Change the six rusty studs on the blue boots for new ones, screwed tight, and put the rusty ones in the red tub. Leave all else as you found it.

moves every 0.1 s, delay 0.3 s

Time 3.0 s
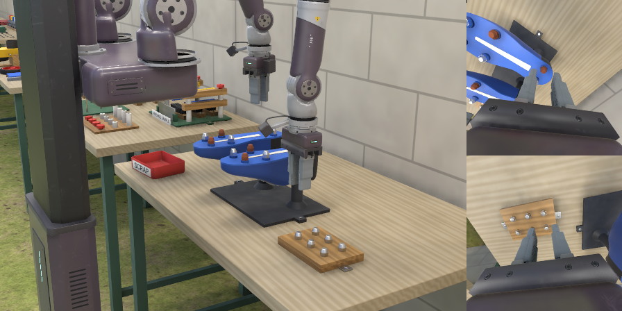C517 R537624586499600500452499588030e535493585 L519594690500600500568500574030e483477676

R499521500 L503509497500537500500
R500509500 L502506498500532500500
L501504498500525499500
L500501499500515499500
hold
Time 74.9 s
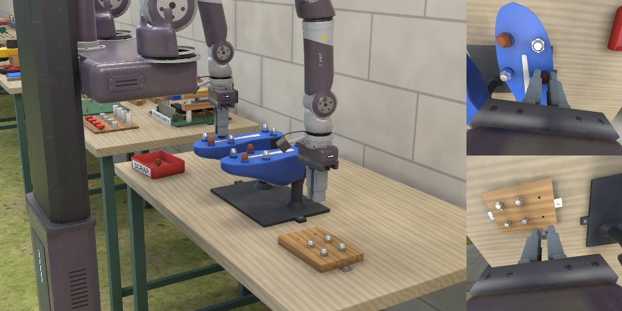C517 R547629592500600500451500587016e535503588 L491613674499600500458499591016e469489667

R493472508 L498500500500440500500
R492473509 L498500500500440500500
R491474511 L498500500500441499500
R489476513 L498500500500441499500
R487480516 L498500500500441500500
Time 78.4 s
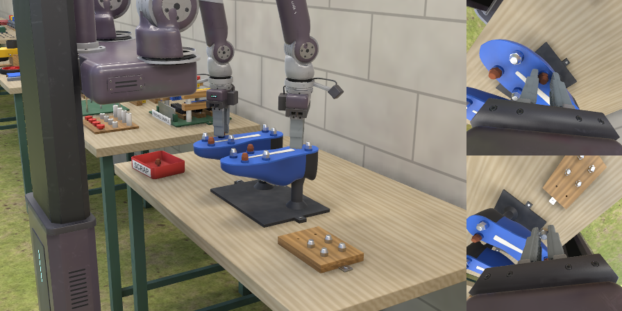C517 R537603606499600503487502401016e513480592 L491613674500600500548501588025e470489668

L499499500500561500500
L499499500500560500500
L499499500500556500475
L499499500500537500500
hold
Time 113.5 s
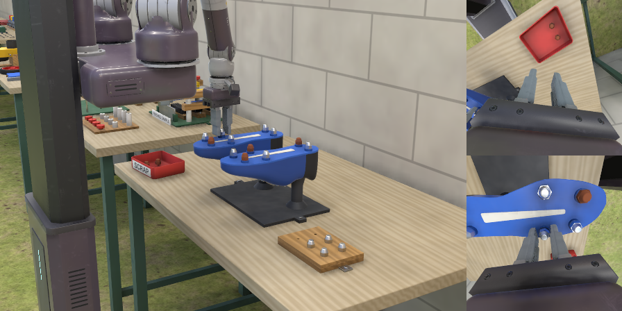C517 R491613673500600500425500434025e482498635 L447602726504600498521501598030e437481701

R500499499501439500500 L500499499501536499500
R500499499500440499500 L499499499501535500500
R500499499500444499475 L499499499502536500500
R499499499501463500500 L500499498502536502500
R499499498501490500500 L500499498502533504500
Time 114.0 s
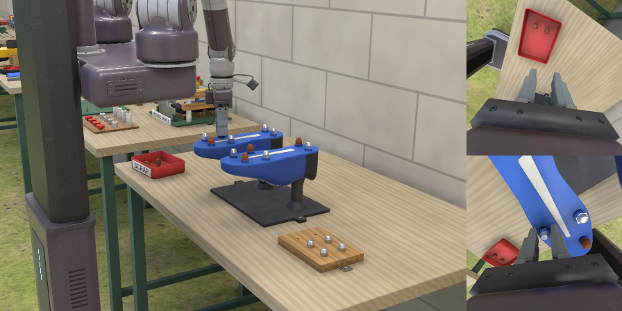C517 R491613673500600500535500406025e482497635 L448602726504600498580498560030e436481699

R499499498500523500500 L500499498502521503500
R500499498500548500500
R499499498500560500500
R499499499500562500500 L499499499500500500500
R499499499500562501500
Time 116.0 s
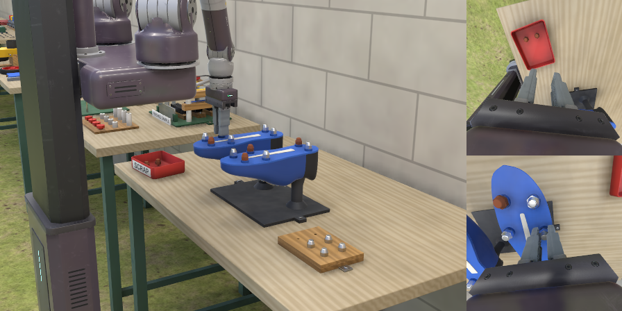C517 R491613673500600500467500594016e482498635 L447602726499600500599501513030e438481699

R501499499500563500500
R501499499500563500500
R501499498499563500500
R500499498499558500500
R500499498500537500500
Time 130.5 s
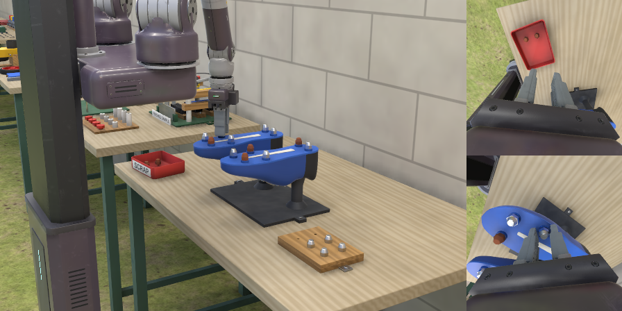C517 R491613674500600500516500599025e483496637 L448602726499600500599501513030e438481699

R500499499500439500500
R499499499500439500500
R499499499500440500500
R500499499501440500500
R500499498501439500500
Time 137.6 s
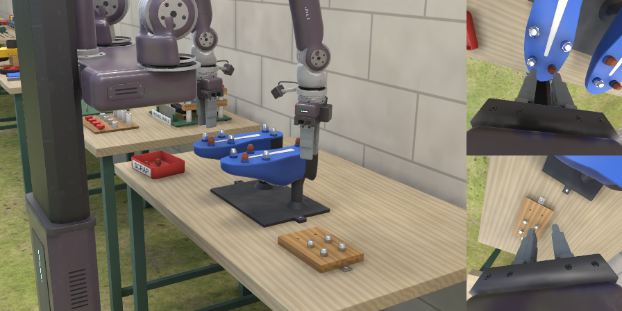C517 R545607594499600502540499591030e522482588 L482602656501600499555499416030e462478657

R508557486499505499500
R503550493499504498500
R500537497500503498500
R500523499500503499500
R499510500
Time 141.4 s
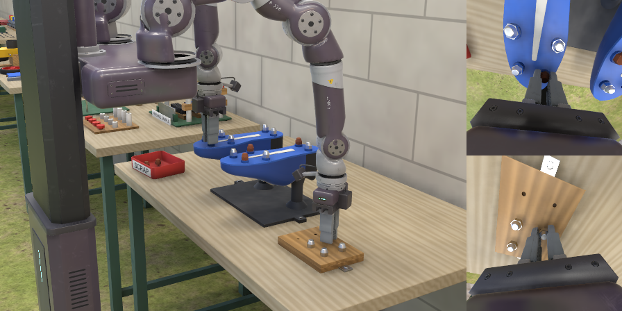C517 R554651580500600500551500586016e537525578 L484613654500600502549502413016e470487653

R497469502500457499500 L498499501500437498500
R497469502500456499500 L498499501500438498500
R496469503500457499500 L497499501500438499500
R495469503500456499500 L497499501500438499500
R494469504500456498500 L497499501500437499500
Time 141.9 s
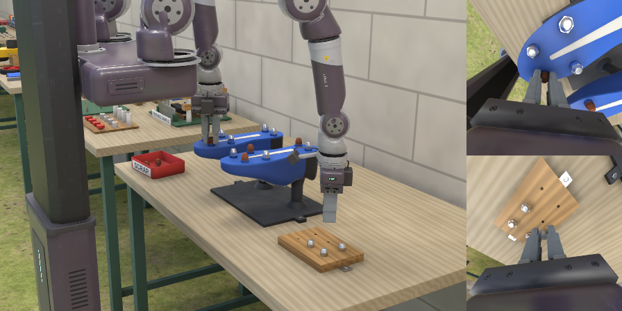C517 R553637581500600503503497600016e534513577 L484613653499600502600501494016e466488653

R494469505501456499500 L496499501500437499500
R492470506500457499500 L496499501500438499500
R492471507500456499500 L496500500500438499500
R489472509500457498500 L496500500500438499500
R488473510501457498500 L496500500500438499500
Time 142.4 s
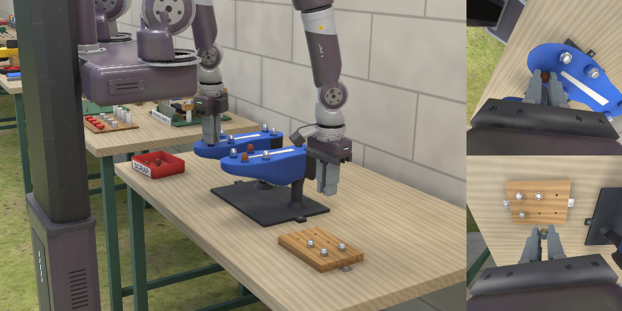C517 R552622583500600504431497573016e528498577 L484613654499600502549499587016e463489653

R486476513501457499500 L496500499500438499500
R485478515500456499500 L496500499500437499500
R482483518500456499500 L496500499499437499500
R480488519501457499500 L496500498499438499500
R478493520501457499500 L496500498500438499500
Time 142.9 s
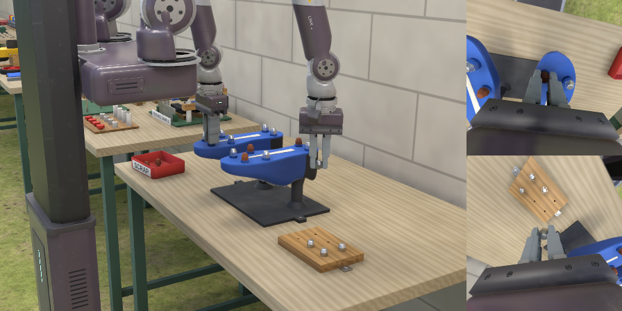C517 R547608588500600504400500503016e520486580 L484613654500600502443498582016e461489653

R479496520501458498500 L497500498500438499500
R481499517499464499500 L497500498499438498500
R485500513497472499500 L498500498499438498500
R491500507498484499500 L498500498499437499500
R497499502499494499500 L498500498498442499500
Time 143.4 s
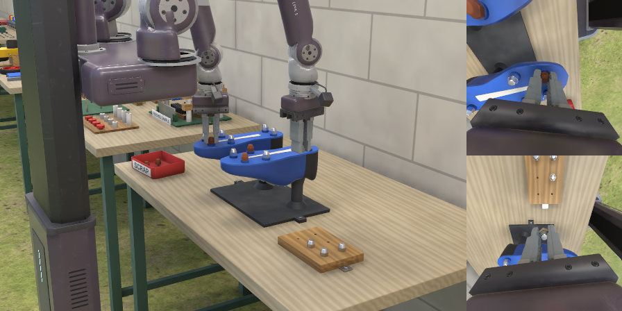C517 R537602598500600503427502431016e512480586 L484613654499600502401499484016e459490652

R500499499500499500500 L499500499498463499500
L499500499499485500500
hold
hold
L499499500500500500500
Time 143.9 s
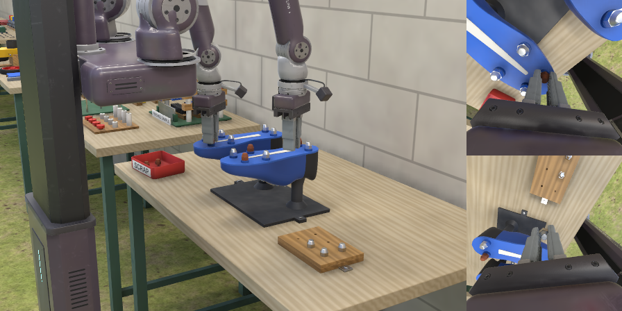C517 R533603602500600500448500414016e510480590 L484613654500600500459500409016e459490653

R499499500
hold
hold
L499499500500500500510
L499499500500500500509
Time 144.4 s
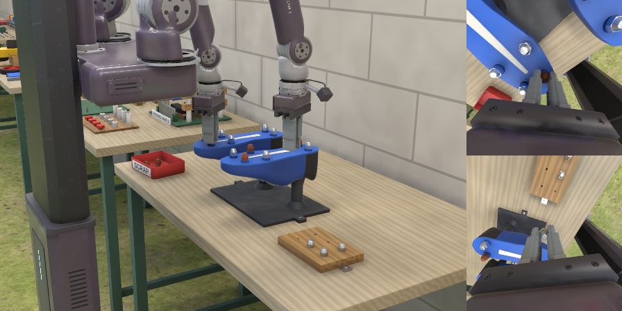C517 R534603601500600500448500415016e510480590 L484613654499600500462500408016e459490653

L499500500500502500500
L499500500500521500500
L499500499500544500500
L499499499500557500500
L499499500500560500500
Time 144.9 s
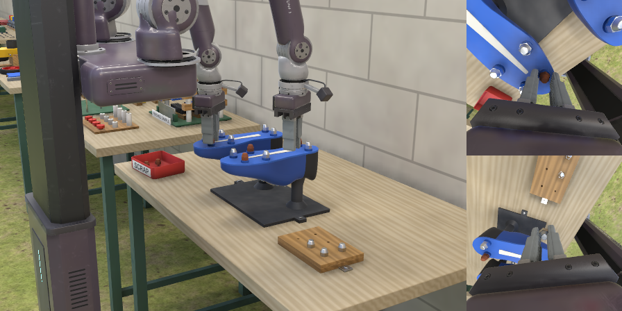C517 R534603602500600500448500415016e510480590 L484613654499600500461500408025e459490653

L499499500500561500500
L499500500500561500500
L499500500500561500500
L499499500500561500500
L499499500500561500500
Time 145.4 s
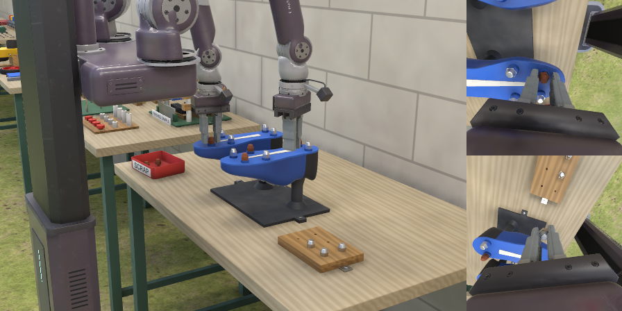C517 R534603602500600500448500415016e510480590 L484613654499600500401499488025e460490653

L499499500500561500500
L499499500500560500500
L499499500500561500500
L499500500500561500500
L498500500500561500500
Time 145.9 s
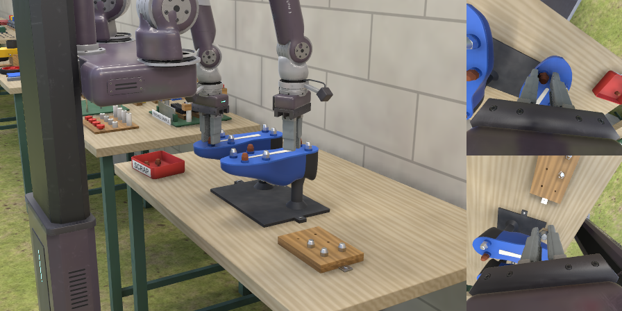C517 R534603602500600500448500415016e510480590 L484613654499600500435499576025e461489653

L498499499500560500500
L499499499500561499500
L500499500500561499500
L499499500501561500500
Re499500500 L499499500501561500500e510497500
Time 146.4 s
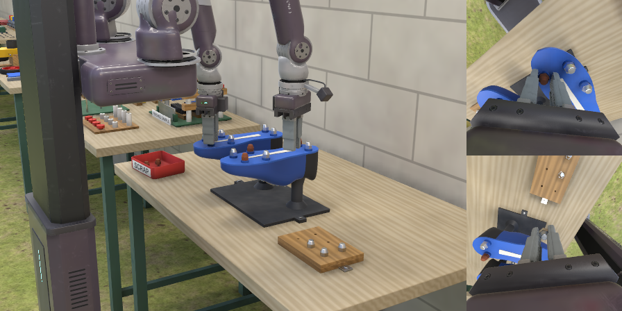C517 R534603602500600500448500415016e510480590 L484613654499600500537501593025e462489653

L499500500500560500500
L499500500500560500500
L499500500500561500500
L498499500500561499500
L498499500500559499475
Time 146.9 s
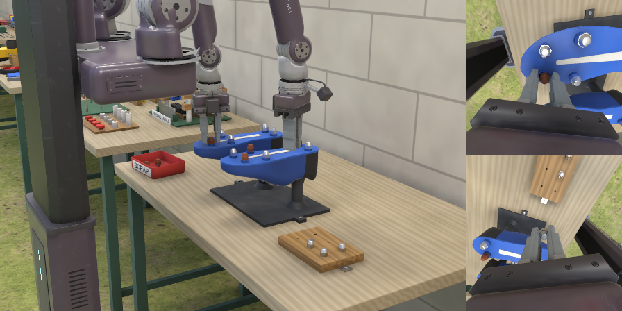C517 R534602602500600500448500415016e510480590 L484613654499600500600501510025e465488653

L499499500500541500500
L498499500500518500500
L498499500500504500500
L498499500500499500500
L498499500500480500500
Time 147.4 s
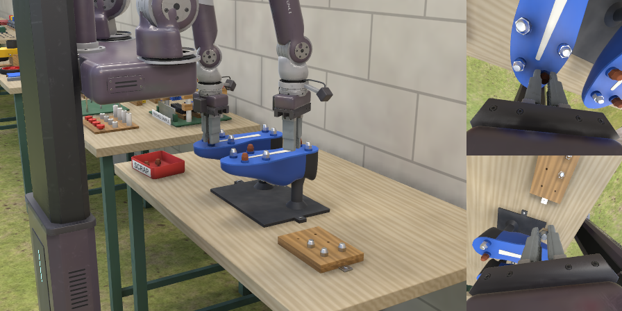C517 R534603601500600500448500415016e510480590 L484613654499600500563500422016e465488653

L498499500500456500500
L498499500500442500500
L498499500500438500500
L498499500500438500500
L498499500499438500500
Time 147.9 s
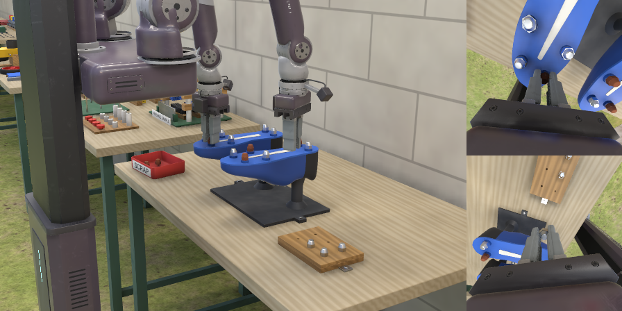C517 R534603601500600500448500415016e510480590 L484613654500600500580500440016e466488653

L498499500499438500500
L498500500500438500500e500501500
L498500500500438501500
L498500500499438500500
L498500500499438500500
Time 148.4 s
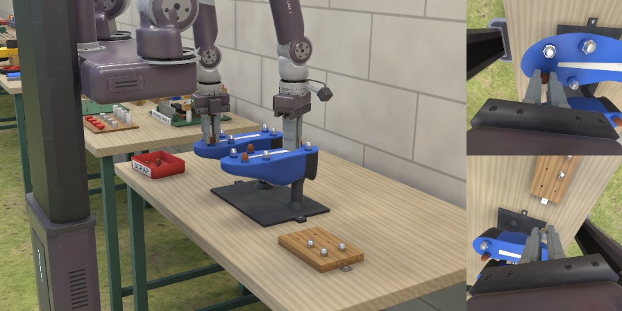C517 R534603602500600500448500415016e510480590 L484613654500600500589500546016e467487653

L498500500500438500500e501499500
L498500500500439500500
L498500500499439500500
L498500500499438500500
L498500500499438500500e501500501
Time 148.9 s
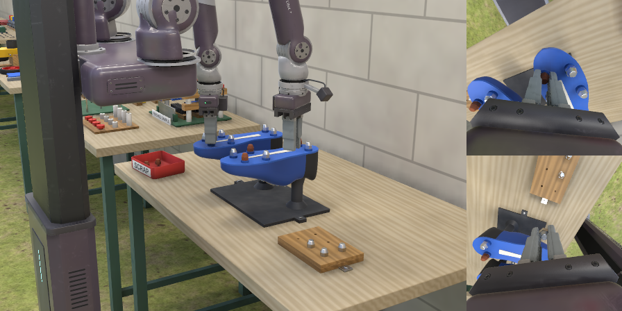C517 R534603601500600500448500415016e509480590 L484613654500600500498500600016e467487653

L498500500499438500500e500500501
L498500500499438500500e500500500
L498500500500438500500e500500500
L498500500500438500500
L498500500499438500500
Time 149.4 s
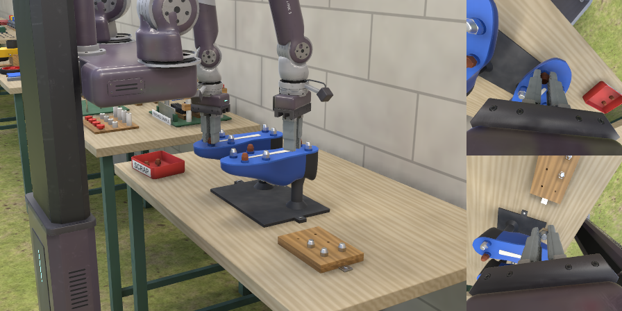C517 R534603601500600500448500415016e509480590 L484613654500600500410500543016e468487653

L498500500499438500500e501500501
L498500500500438500500e500500500
L498500500500440500500
L498500500500458500500
L498500500500482500500
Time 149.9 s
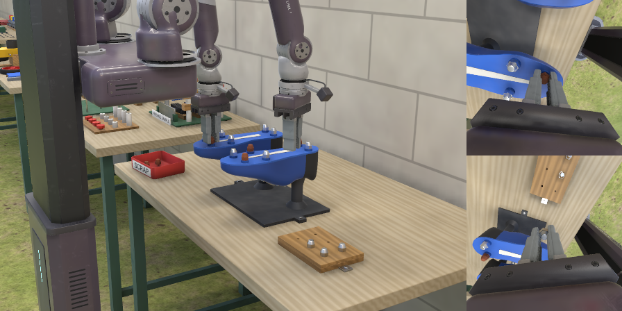C517 R534603602500600500448500415016e509480590 L484613654500600500421499438016e468487653

hold
hold
L498500500500500500510
L498500500500500500509
hold
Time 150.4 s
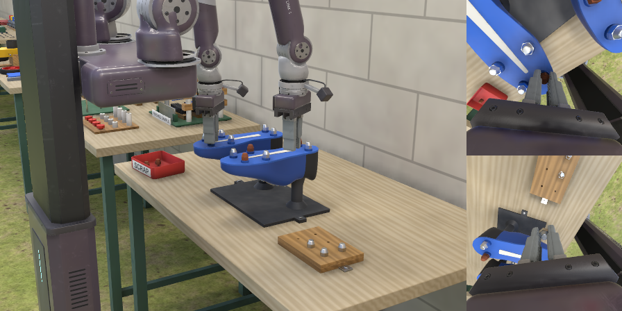C517 R534603602500600500448500415016e509480590 L484613654500600500469500405016e468487653

hold
L500499500500509500500
L499499500499531500500
L499499500498551499500
L499499500499559499500
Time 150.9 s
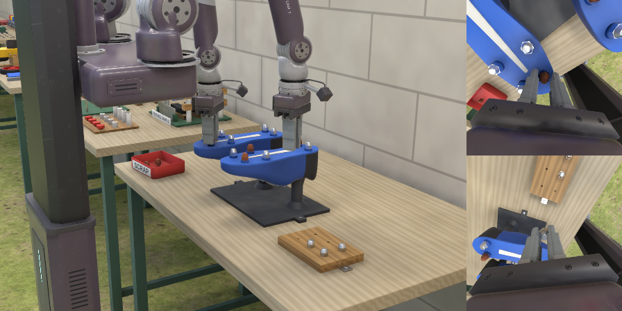C517 R534603602500600500448500415016e509480590 L484613654500600500469500405025e468487653

L499499500500561499500
L499500500500562499500e498500501
L500500500500561499500
L500500500500561499500e499500501
L499499500500561499500e501499500
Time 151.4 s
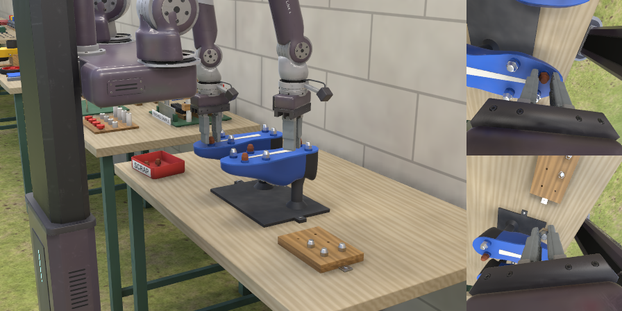C517 R534603602500600500448500415016e509480590 L484613654499600498409499458025e465488654

L499499500500561498500
L498499500500561498500e499501500
L498499500500561499500e501501500
L499499500501561499500
L499500500501560499500
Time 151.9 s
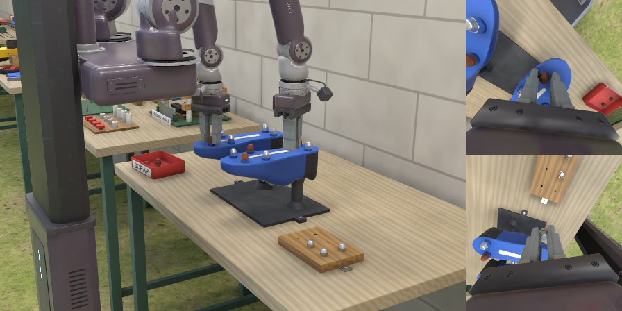C517 R534603602500600500448500415016e510480590 L484613654500600498421501561025e465488654

L499499500500561499500
L499499500500561499500
L499499500500560498500
L498500499500560498500
L498500500500561499500
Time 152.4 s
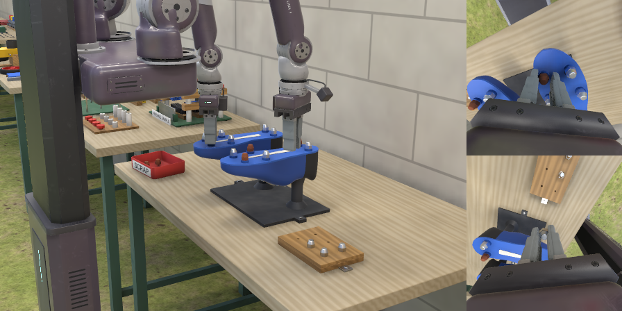C517 R534603602500600500448500415016e510480590 L484613654499600498518502598025e463489654

L499499500501561499500
L499499500501561498500
L500499500500561498500
L499500500500561499500
L499499500502560499500
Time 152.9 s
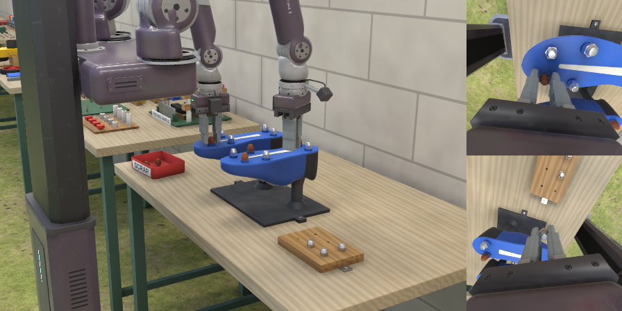C517 R534603602500600500448500415016e510480590 L484613654499600498596501529025e460490654

L499499499502552499475
L498499499502529500500
L499500500501509500500
L498500500500501500500
L498500500500491500500
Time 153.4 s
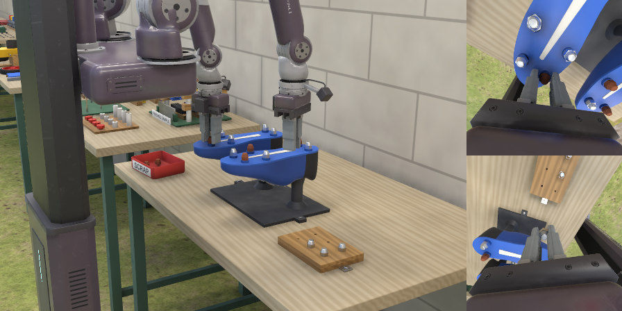C517 R534603602500600500448500415016e510480590 L484613654500600500569500428016e459490653

L498500500501468500500
L498500500502448499500
L498500500501440499500
L498500500500439499500
L498500500500439499500
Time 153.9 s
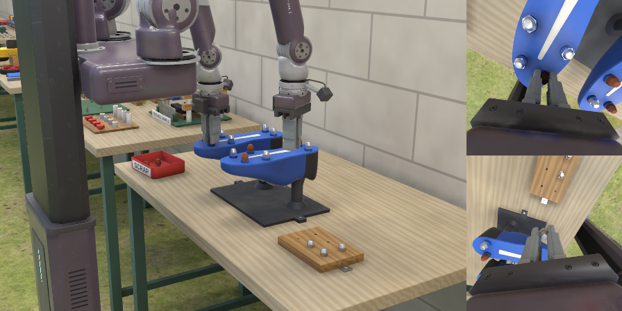C517 R534603602500600500448500415016e510480590 L484613654500600501579501439016e459490653

L498500500500439499500
L498500500500439498500
L498500500500439498500
L498500500500439498500
L498500500500439499500
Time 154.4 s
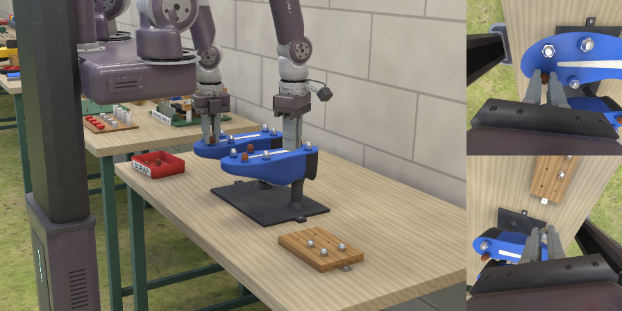C517 R534603602500600500448500415016e510480590 L484613654499600502591500542016e459490653

L498500500500440499500
L498500500500440498500
L498500500500439498500
L498500500500439498500
L498500500500439499500
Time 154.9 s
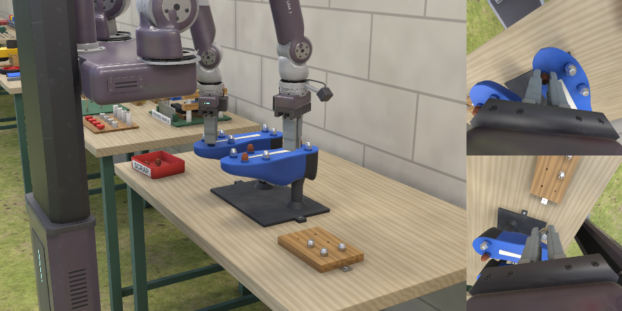C517 R534603602500600500448500415016e510480590 L484613654499600502505498600016e459490653

L498500500500440499500
L498500500500439498500
L498500500500439498500
L498500500500439498500
L498500500500440499500
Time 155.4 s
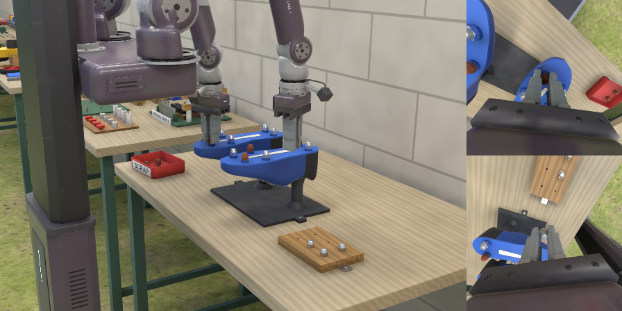C517 R534603601500600500448500415016e510480590 L484613654499600502409498541016e459490652

L498500500500439498500
L498500500499439498500
L498500500498439499500
L498500500498448499500
L498500500499471500500
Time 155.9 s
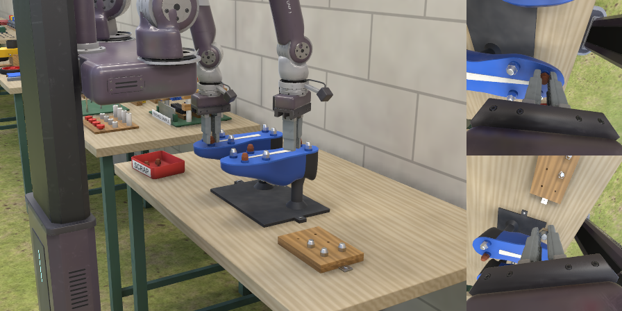C517 R534603602500600500448500415016e510480590 L484613654499600502415500447016e459490652

hold
L498500500500499500500
hold
hold
L498500500500500500510
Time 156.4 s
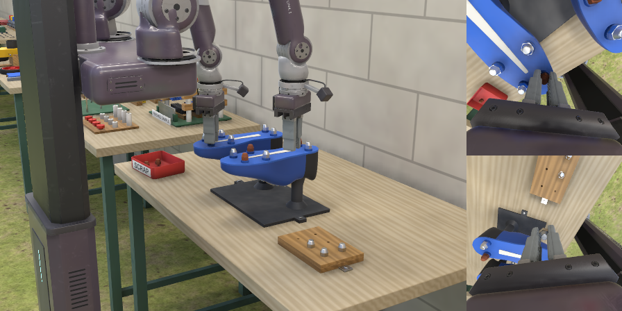C517 R534603601500600500448500415016e510480590 L484613654499600500469500405016e459490653

L498500500500500500509
hold
hold
Re499500500 L499499500500510500500e507497501
L499499500500532500500
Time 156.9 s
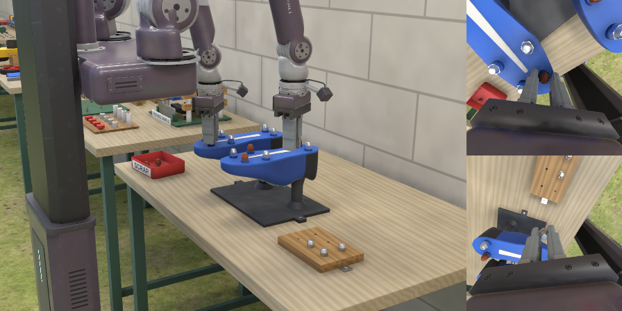C517 R534603602500600500448500415016e510480590 L484613654499600500470500405025e459490653

L499499500500551500500
L499500500500559500500
L499499500500561500500
L499499500500561500500
L499499500500561499500
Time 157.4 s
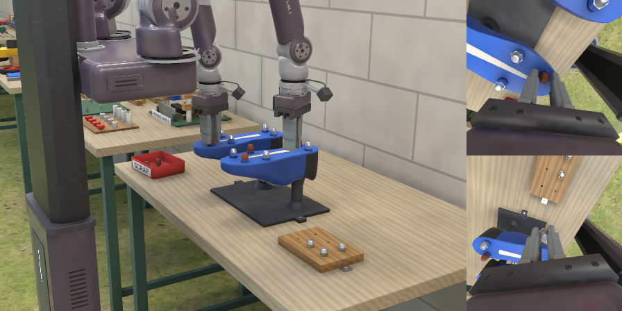C517 R534603602500600500448500415016e510480590 L484613654499600500420499439025e462489653

L499500500500561499500
L499500500500560500500
L499499500500560500500
L498499500500561500500
L498499500501561500500
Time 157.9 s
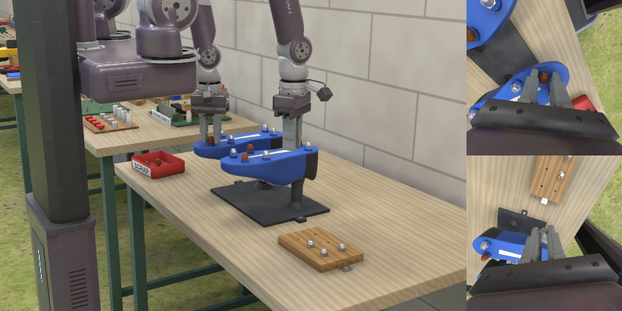C517 R534603602500600500448500415016e510480590 L484613654500600500406500533025e462489653

L499500500501561500500
L499500499500560500500
L499499499500560500500
L499499500500561500500
L499499500501561500500
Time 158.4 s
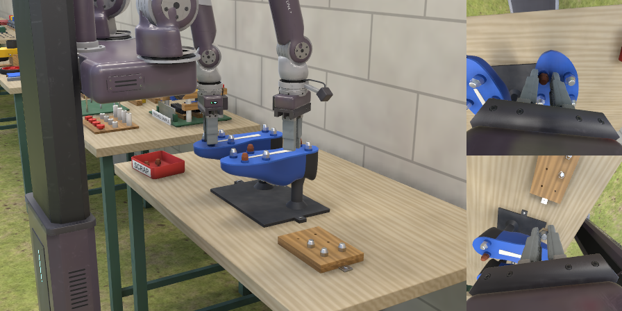C517 R534603602500600500448500415016e510480590 L484613654500600500485500599025e463489653

L499499500501561500500
L499499500500561500500
L499500500500561500500
L499500500500560500500
L499499500500560500500
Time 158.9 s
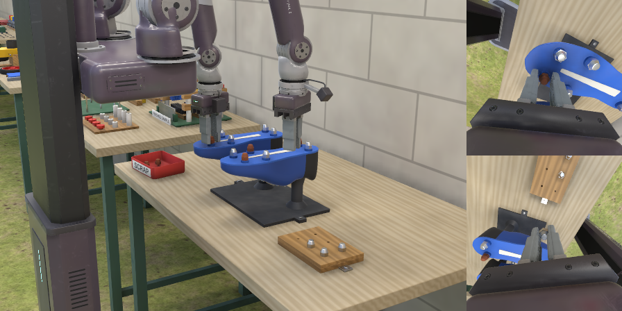C517 R534603602500600500448500415016e510480590 L484613654499600500581500558025e464488653

L498499500500561500500
L498499500500561499500
L499499500500551499475
L499499500500529500500
hold
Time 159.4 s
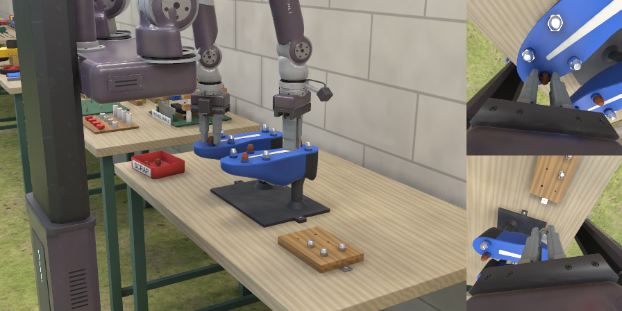C517 R534603602500600500448500415016e510480590 L484613654499600500584501445025e466488653

L497500500500501500500
L498500500500491500500
L498500500500468500500
L498500500500448500500
L498500500500440500500
